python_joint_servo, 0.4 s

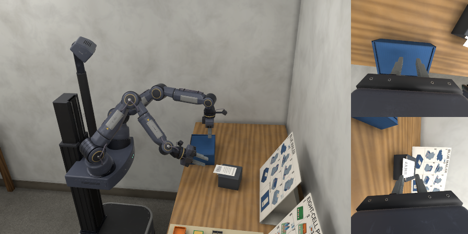R joints -48 62 -58 105 -24 -36 -45, 650 -104 130, 88 17 -44, 43 8 90, 30. L joints -14 61 -10 37 -11 86 13, 657 143 157, 0 0 -100, 5 -100 0, 35. Torso joints 476. Base. Camera 817 -1514 1127, -19 87 -45, 98 19 -6
right.servo_j([-0.846, 1.074, -1.011, 1.838, -0.424, -0.622, -0.778])
right.gripper.move(0.030)
left.servo_j([-0.236, 1.062, -0.177, 0.643, -0.192, 1.493, 0.219])
left.gripper.move(0.035)
torso.move(0.476)
base.move(0.000, 0.000, 0.000)

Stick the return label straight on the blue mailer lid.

right.servo_j([-0.822, 1.259, -1.025, 1.831, -0.168, -0.845, -0.852])
left.servo_j([-0.236, 1.063, -0.178, 0.643, -0.194, 1.491, 0.218])
